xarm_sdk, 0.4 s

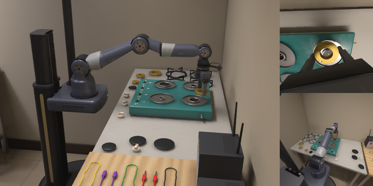R 736 -9 967, 0 0 -100, 26 -96 0, 76. Base. Camera 651 -1717 1650, -14 91 -38, 99 15 0
arm.set_servo_cartesian([735.8, -8.7, 966.7, 180.0, 0.0, 15.3])
arm.set_gripper_position(588)
base.move(0.0, 0.0, 0.0)

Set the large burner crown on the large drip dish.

arm.set_servo_cartesian([721.3, -11.4, 964.8, 180.0, 0.0, 15.3])
arm.set_gripper_position(492)
